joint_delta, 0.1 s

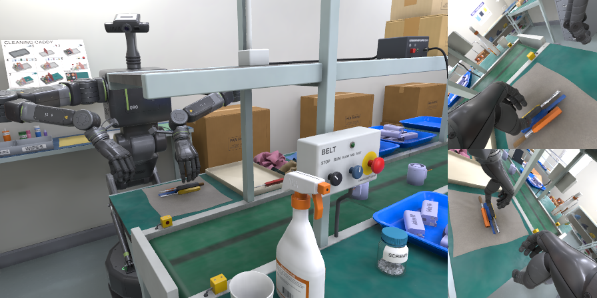R joints 90 64 -99 119 64 -46 30, 455 -203 102, 0 0 -100, 82 57 0, 40, tips 15 20 124, 21 74 125, 4 74 125, -12 75 122, -28 77 109. L joints 92 22 -108 106 42 -66 88, 485 7 61, 0 0 -100, -98 21 0, 22, tips 16 -28 125, 21 -65 126, 4 -65 125, -13 -65 122, -28 -67 109. Torso joints 246. Base. Camera 1483 -398 461, -83 48 -27, 51 86 -5

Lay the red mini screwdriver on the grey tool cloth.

R501500500501500499500501t500499500i500500500m500500500r500500500 L521526505510523503483499t500500500i500500500m500500500r500500500l500500500 B500500500
